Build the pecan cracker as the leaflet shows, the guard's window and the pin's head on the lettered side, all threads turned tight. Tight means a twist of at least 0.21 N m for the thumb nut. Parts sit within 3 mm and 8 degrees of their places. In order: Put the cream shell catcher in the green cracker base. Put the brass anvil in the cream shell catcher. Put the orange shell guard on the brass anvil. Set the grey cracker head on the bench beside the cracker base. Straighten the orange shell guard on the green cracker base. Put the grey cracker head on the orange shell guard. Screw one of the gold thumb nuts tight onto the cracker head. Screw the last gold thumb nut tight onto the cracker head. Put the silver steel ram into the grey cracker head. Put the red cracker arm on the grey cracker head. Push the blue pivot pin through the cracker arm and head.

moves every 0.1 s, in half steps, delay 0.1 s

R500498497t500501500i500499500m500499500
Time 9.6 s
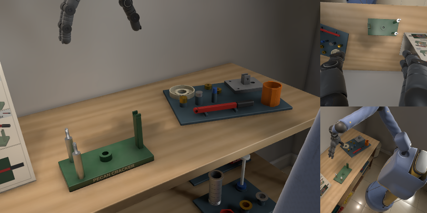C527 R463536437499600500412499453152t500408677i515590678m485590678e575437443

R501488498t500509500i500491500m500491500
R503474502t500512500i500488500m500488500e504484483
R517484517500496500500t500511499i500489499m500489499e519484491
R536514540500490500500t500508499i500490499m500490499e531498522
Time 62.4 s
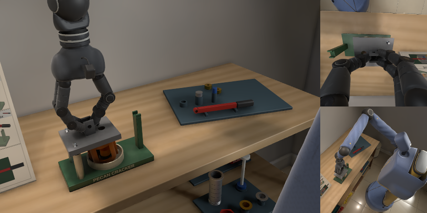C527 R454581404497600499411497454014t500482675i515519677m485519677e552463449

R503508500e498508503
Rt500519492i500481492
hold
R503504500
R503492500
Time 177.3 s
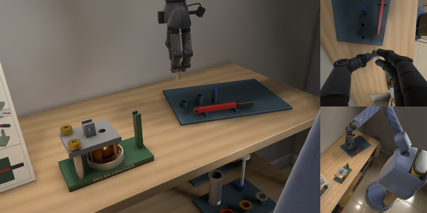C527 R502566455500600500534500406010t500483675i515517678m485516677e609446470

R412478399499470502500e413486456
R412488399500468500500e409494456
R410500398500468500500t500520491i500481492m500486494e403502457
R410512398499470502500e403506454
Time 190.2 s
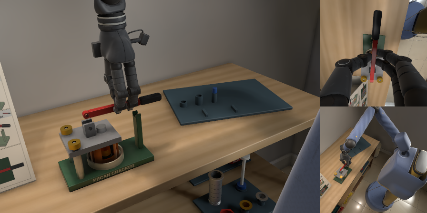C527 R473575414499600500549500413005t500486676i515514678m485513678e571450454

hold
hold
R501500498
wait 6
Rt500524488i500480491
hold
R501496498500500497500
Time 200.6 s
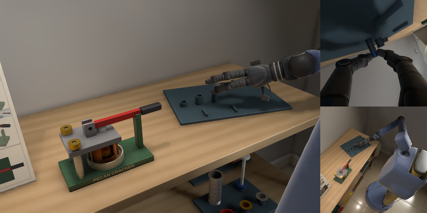C527 R544599487410534528458454421024t500487676i515516678m485551678e727540475

Re512524489
Re515524489
R500498497
Re510522490
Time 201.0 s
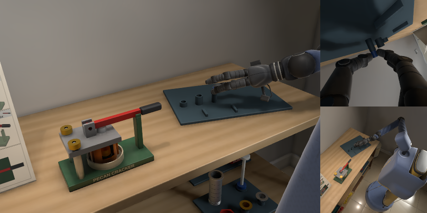C527 R544599487410534528458454421024t500487676i515516678m485551678e728544474

hold
Re510520490
Re512522489
Re508524489
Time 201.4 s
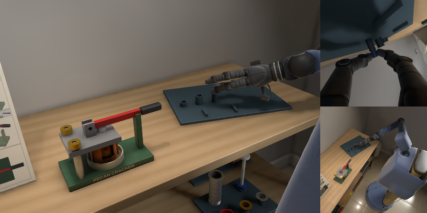C527 R544599487410534528458454421024t500487676i515516678m485551678e730549473

Re510520490
Re512520489
hold
Re507518490
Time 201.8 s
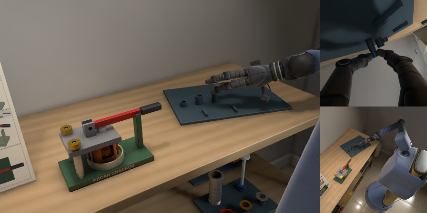C527 R544599487410534528458454421024t500487676i515516678m485551678e730553472

Re508524489
hold
R500488497e509508491
R500476497
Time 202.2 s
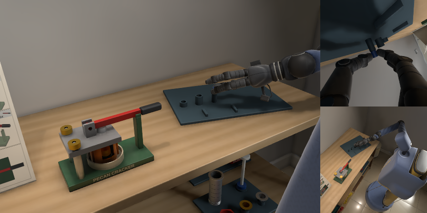C527 R544599487410534528458454421024t500487676i515516678m485551678e731557470

R500470497
R498466499
R498464499
R498464499
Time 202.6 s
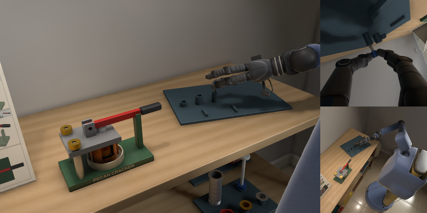C527 R544592487410534528458454421024t500487676i515516678m485551678e731555470

R492456490502494497500
R480444476504486491500t500498502
R464446457507474480500t500497503
R448456442508462471500t500497503e429452563
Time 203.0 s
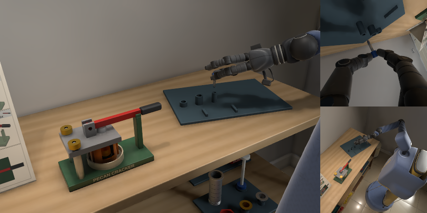C527 R542583483410538522462458417026t500484677i515514677m485551678e726549476

R441464434509456467500t500503500e402444573
R440464433510454465500t500509496
R441466431510456465500t500515492
R442466433510458465500
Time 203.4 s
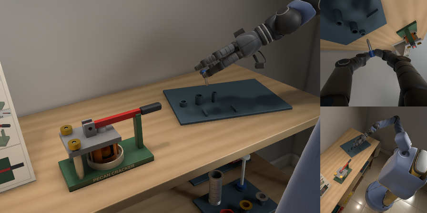C527 R528575467420560495486472405027t500482679i515511676m485551678e701537492

R444468434510458465500t500506497e360416556
R443470435510458468500t500506498
R443472435511460471500t500508498
R443478435514460473500t500511498
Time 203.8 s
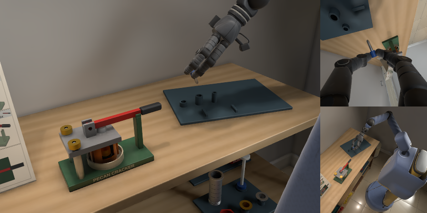C527 R518570455437575480507480402026t500483677i515513677m485551678e670520503

R442480433518460474500t500513497
R443482431519460477500t500514496e350414497
R443486431521460478500
R442488433522462479500
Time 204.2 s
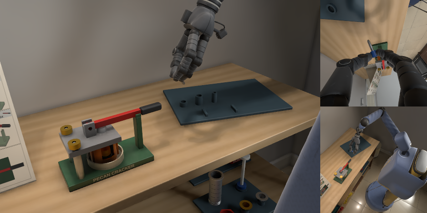C527 R504567439462589475537490408024t500487678i515516678m485551678e636501503

R441492431524462483500
R442496430526460487500
R443498425528458488500e360422438
R441500424530458489500e362420425
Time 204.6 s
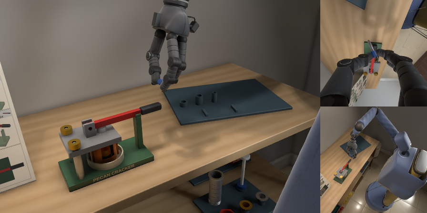C527 R492567424479596484563500422024t500487678i515516678m485551678e603484492

R439504423533456491500
R439508423535456495500
R440510421536454498500
R442512420536454498500
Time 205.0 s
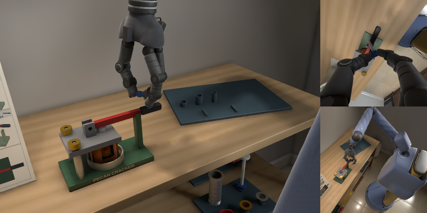C527 R478569408487599503586513450024t500487678i515516678m485551678e574469472

R440514421536454498500
R440514419537454499500e397452371
R445522425534458500500e412452367
R458536441526466498500e435464391
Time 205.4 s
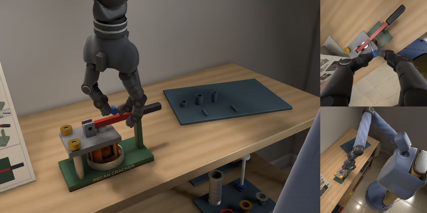C527 R467572394485596523596519482024t500487678i515516678m485551678e551458444

R473546462517476500500e452486425
R487544484509488501500e465524480
R498534496e476546517
R501516498e489532522
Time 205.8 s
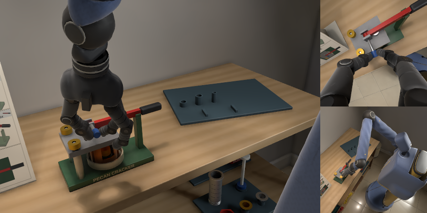C527 R461582387483593531598519499024t500487678i515516678m485551678e542461435

hold
hold
hold
hold
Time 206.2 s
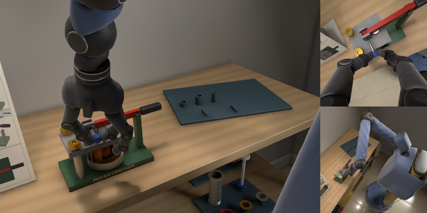C527 R461583387482593531598519499024t500487678i515516678m485551678e542462436

hold
R503498502
R503498502
hold
